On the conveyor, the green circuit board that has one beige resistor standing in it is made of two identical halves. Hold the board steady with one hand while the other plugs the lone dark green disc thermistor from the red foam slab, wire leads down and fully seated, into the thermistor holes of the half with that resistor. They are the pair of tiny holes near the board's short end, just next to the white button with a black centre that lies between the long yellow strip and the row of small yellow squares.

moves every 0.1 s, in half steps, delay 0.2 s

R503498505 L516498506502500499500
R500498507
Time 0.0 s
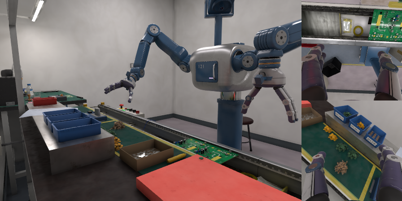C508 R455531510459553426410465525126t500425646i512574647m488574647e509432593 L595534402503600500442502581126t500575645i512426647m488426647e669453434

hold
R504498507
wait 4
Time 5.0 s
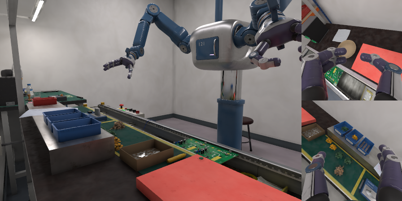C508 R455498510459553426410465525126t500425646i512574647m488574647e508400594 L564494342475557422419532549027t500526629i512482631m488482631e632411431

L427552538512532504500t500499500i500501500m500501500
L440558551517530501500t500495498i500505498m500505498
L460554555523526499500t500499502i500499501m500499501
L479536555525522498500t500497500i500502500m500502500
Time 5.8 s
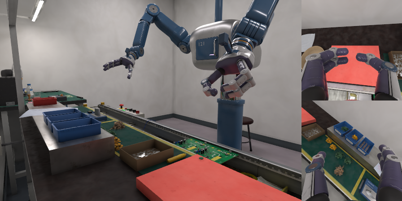C508 R455498510459553426410465525126t500425646i512574647m488574647e508400594 L539514359448570451442514580016t500518629i512484630m488484630e617416430

hold
L513482523
hold
hold
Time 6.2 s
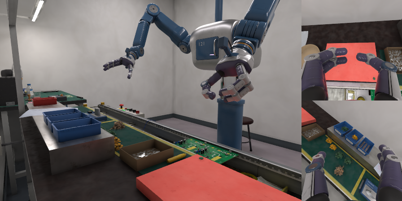C508 R455499510459553426410465525126t500425646i512574647m488574647e508400594 L539515360447571454444512582019t500519629i512482630m488482630e617416430

hold
hold
L515486519501498497500
L514494517504500495500
L515498526507502493500
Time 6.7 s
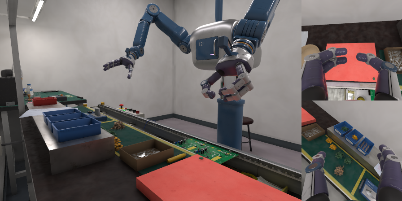C508 R455498510459553426410465525126t500425646i512574647m488574647e508400594 L539515360447571454444511582019t500519629i512482630m488482630e617416430

L520502542512504492500
L530514557520506487500
L534528563526508478500
L535538561527508472500
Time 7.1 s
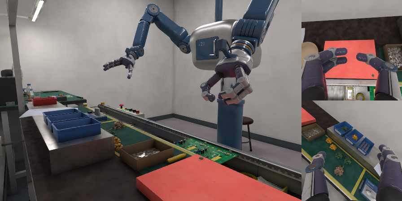C508 R455499510459553426410465525126t500425646i512574647m488574647e508400594 L540518363450577460446509584019t500519629i512482630m488482630e617416430

L530550557525506469500
L527558552521506467500
L527566552519506466500
L527566552517506465500
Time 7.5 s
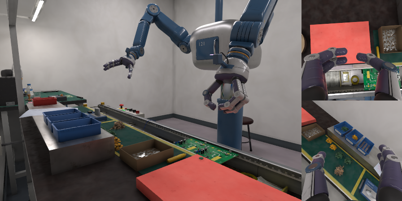C508 R455498510459553426410465525126t500425646i512574647m488574647e508400594 L545528376465591479452502588019t500519629i512482630m488482630e611418431

L528560551516506466500
L529552548514504470500
L526544543511504473500
L522532533507502478500
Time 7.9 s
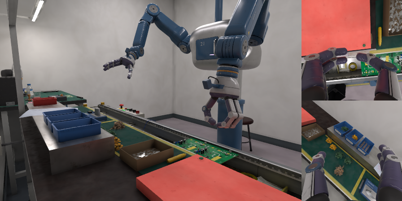C508 R455498510459553426410465525126t500425646i512574647m488574647e508400594 L550543387488599492457502590019t500519629i512482630m488482630e599425433

L518522524506502484500
L513510513
L509500503
hold
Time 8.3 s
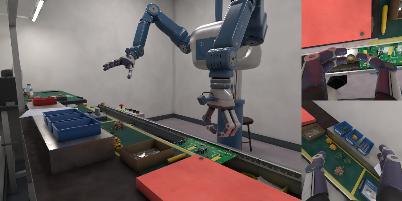C508 R455499510459553426410465525126t500425646i512574647m488574647e508400594 L554550393501600498459502591019t500519629i512482630m488482630e594429435

hold
hold
hold
L508494502
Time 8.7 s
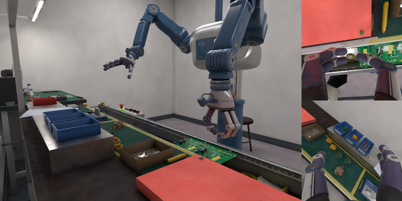C508 R455498510459553426410465525126t500425646i512574647m488574647e508400594 L554550393501600499459502591019t500519629i512482630m488482630e594429435

hold
hold
L506498501
L499506503499500498500
L489514505
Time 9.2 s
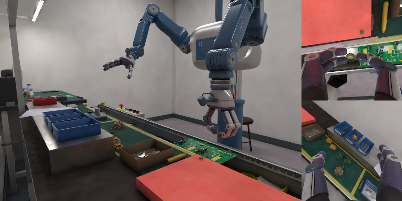C508 R455498510459553426410465525126t500425646i512574647m488574647e508400594 L554549393501600498459502591019t500519629i512482630m488482630e594428435

L477522505500502500500
L469528508
L465532509501504502500
L466534510
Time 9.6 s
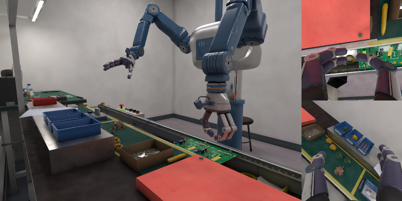C508 R455498510459553426410465525126t500425646i512574647m488574647e508400594 L550554394502600499460502592019t500519629i512482630m488482630e589434437

L475538509501502502500
L484540508
L493532504
L503522505
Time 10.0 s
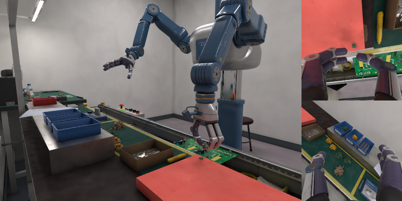C508 R455499510459553426410465525126t500425646i512574647m488574647e508400594 L542562395501600500462500593019t500519629i512482630m488482630e583445439

L508510504
hold
hold
hold
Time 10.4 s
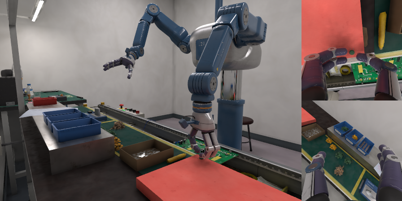C508 R455498510459553426410465525126t500425646i512574647m488574647e508400594 L541567396501600500462500593019t500519629i512482630m488482630e583448439

hold
L507504503500502500500
L505510504500504500500
L506512506500504500500
L507512507
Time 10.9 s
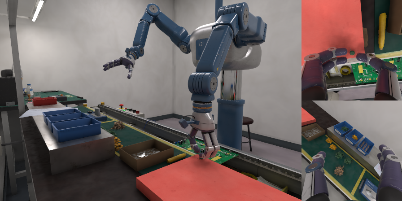C508 R455498510459553426410465525126t500425646i512574647m488574647e508400594 L541568395500600500463500593019t500519629i512482630m488482630e583450439

L507508507500502500500
L509504506
L512502507
hold
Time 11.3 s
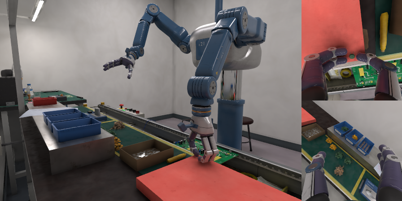C508 R455498510459553426410465525126t500425646i512574647m488574647e508400594 L540570395500600500465500594019t500519629i512482630m488482630e582452440

hold
hold
L511500510
L512502511
hold
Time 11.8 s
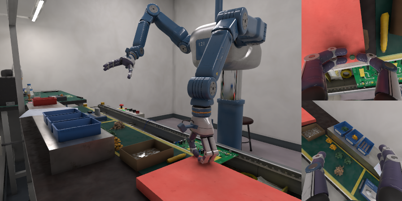C508 R455498510459553426410465525126t500425646i512574647m488574647e508400594 L540570395500600500465500594019t500519629i512482630m488482630e582452439

hold
hold
hold
hold
hold
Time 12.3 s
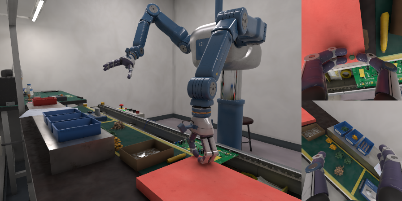C508 R455498510459553426410465525126t500425646i512574647m488574647e508400594 L540571395500600500465500594019t500519629i512482630m488482630e582452440

L512498511
hold
L511500510
hold
hold
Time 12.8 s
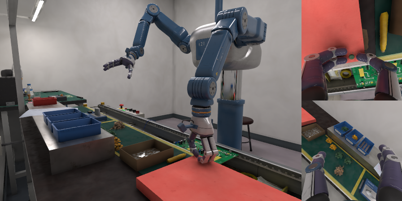C508 R455498510459553426410465525126t500425646i512574647m488574647e508400594 L540570396500600500465500594019t500519629i512482630m488482630e582452440

L513500508
L513502508
hold
hold
hold
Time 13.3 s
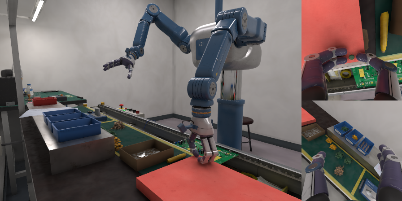C508 R455498510459553426410465525126t500425646i512574647m488574647e508400594 L540571396500600500465500594019t500519629i512482630m488482630e582453440

hold
hold
Lt500494500i500505500m500505500
hold
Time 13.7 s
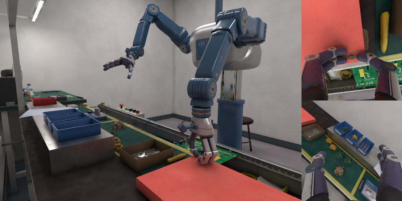C508 R455498510459553426410465525126t500425646i512574647m488574647e508400594 L540571395500600500465500594019t500519629i512482630m488482630e582453440

hold
Lt500497500i500505500m500505500
Lt500497500i500505500m500505500
Lt500499500i500505500m500500501
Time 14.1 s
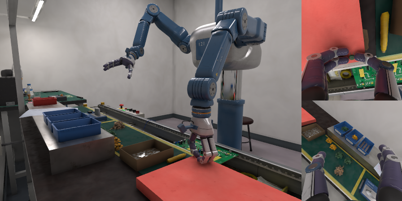C508 R455498510459553426410465525126t500425646i512574647m488574647e508400594 L540571395500600500465500594009t500513629i512486631m488487630e582453440

Lt500502499i500505500m500499500
Lt500502499i500505500
Li500505500
Li500505500
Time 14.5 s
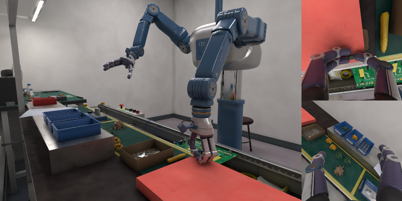C508 R455498510459553426410465525126t500425646i512574647m488574647e508400594 L540571395500600500465500594006t500514630i512492631m488488631e582453440

Li500505500
Lt500498499i500500499m500501499
Lt500496499i500501499m500503499
Lt500494498i500502498m500505498
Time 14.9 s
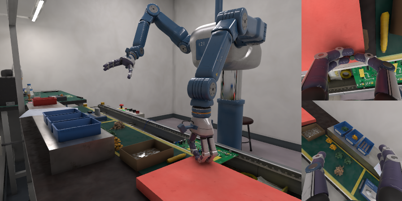C508 R455498510459553426410465525126t500425646i512574647m488574647e508400594 L540571395500600500465500594005t500514629i512498631m488488631e582453440

hold
Lt500495497
Lt500495497i500502499m500506498
hold
